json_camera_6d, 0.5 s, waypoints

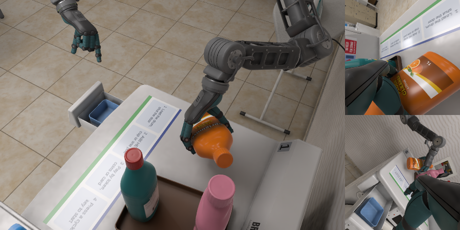R -285 -201 951, -13 87 48, 87 33 -36, 66, tips 15 -8 124, 15 102 125, 6 43 74, -10 40 66. L 97 61 758, 38 85 37, 92 -39 -6, 96, tips 17 11 123, 21 -106 124, 4 -96 125, -12 -96 122. Camera 1742, 0 -61 -79
{"right": {"position": [-0.285, -0.201, 0.951], "rotation": [0.473, -0.370, 0.800, 0.872, 0.329, -0.363], "gripper": 0.066, "thumb": [0.015, -0.008, 0.124], "index": [0.015, 0.102, 0.125], "middle": [0.006, 0.043, 0.074], "ring": [-0.010, 0.040, 0.066]}, "left": {"position": [0.097, 0.061, 0.758], "rotation": [-0.090, -0.368, 0.925, 0.920, -0.387, -0.065], "gripper": 0.096, "thumb": [0.017, 0.011, 0.123], "index": [0.021, -0.106, 0.124], "middle": [0.004, -0.096, 0.125], "ring": [-0.012, -0.096, 0.122]}}

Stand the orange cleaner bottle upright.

{"right": {"position": [-0.285, -0.200, 0.951], "rotation": [0.473, -0.369, 0.800, 0.872, 0.328, -0.364], "gripper": 0.065, "thumb": [0.015, -0.008, 0.124], "index": [0.015, 0.102, 0.125], "middle": [0.006, 0.043, 0.074], "ring": [-0.010, 0.041, 0.065]}, "left": {"position": [0.103, 0.059, 0.734], "rotation": [-0.172, -0.044, 0.984, 0.799, -0.591, 0.113], "gripper": 0.082, "thumb": [0.012, -0.017, 0.126], "index": [0.020, -0.086, 0.129], "middle": [0.004, -0.085, 0.125], "ring": [-0.012, -0.091, 0.123]}}
